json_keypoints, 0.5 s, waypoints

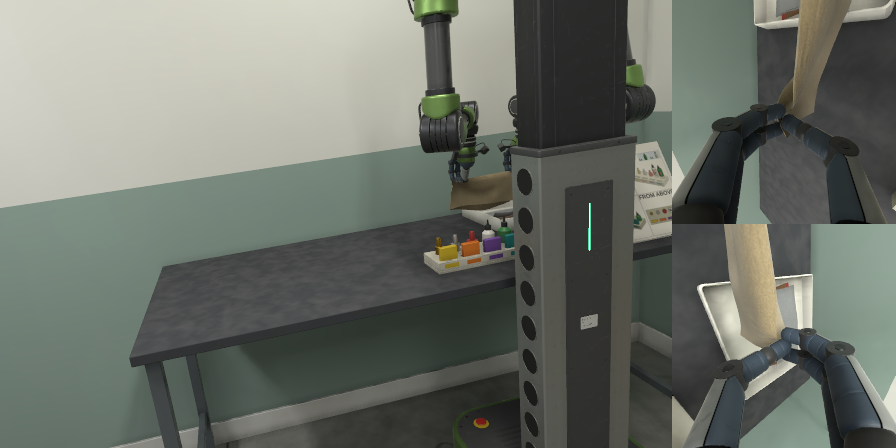R 417 -161 1011, 64 0 -77, 77 0 64, 0, tips 0 -1 140, 12 6 145, -12 3 143. L 416 43 1011, 64 0 -77, -77 0 -64, 0, tips 0 6 141, 12 -7 145, -12 -7 144. Base. Camera -1153 765 1331, 95 -18 -25, -21 -97 -12
{"right": {"points": [340.5, -161.6, 1103.3, 409.8, -161.4, 1004.8, 425.1, -161.4, 1017.7], "thumb": [0.0, -1.1, 140.4], "index": [11.5, 5.5, 144.7], "middle": [-11.5, 2.7, 143.3]}, "left": {"points": [339.3, 43.2, 1103.6, 408.5, 43.2, 1005.0, 423.9, 43.2, 1017.9], "thumb": [0.0, 5.9, 141.4], "index": [11.5, -6.7, 144.8], "middle": [-11.5, -6.7, 144.1]}, "base": [0.0, 0.0, 0.000]}

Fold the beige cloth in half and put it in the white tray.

{"right": {"points": [340.1, -161.4, 1103.5, 409.5, -161.4, 1005.1, 424.8, -161.4, 1017.9], "thumb": [0.0, 13.4, 131.6], "index": [11.5, -9.8, 136.5], "middle": [-11.5, -8.5, 137.5]}, "left": {"points": [339.0, 43.7, 1103.7, 408.2, 43.7, 1005.2, 423.6, 43.7, 1018.0], "thumb": [0.0, -10.3, 132.7], "index": [11.5, 8.5, 137.1], "middle": [-11.5, 7.6, 137.2]}, "base": [2.0, -107.2, 0.000]}
